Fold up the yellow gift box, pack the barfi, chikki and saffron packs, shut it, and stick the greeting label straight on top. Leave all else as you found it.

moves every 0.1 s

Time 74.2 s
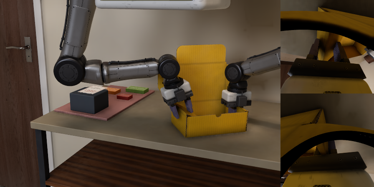C516 R585609539500600501597500522009e626525479 L535599526530595507593470521040e438555521

L502516499497500512500
L502517500497499512490
L501517499497499511486
L500515499498500510490
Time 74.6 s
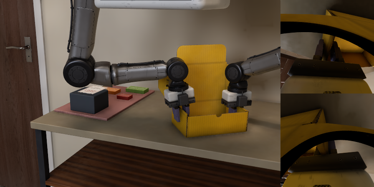C516 R585609539501600501597499522009e627525479 L533603526511599502597489523021e446556523

L499516499498500508490
L498515499498499506490
L497513498499500504492
L497511498499500504500
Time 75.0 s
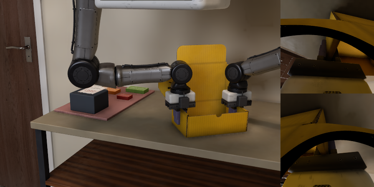C516 R585609539501600501597499522009e627525479 L532606525501600500597499522010e449557523

hold
L498508498
L498511498
L499514498
